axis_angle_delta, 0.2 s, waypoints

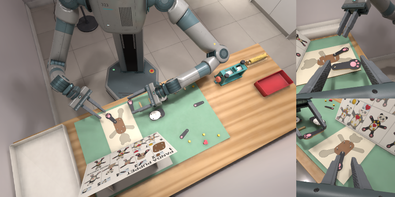R 606 -82 92, 36 67 -65, 88 -47 0, 31. L 543 85 81, 31 -87 -40, -94 -33 0, 83. Base. Camera 893 181 1005, -39 0 -92, -4 100 1

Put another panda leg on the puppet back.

right position: 0.0 0.0 0.0; rotation: 0.76 0.09 0.64 0.1
left position: 2.0 -4.9 -1.5; rotation: 0.44 0.10 -0.89 11.8; gripper: 7.3
base: 0.0 0.0 0.0
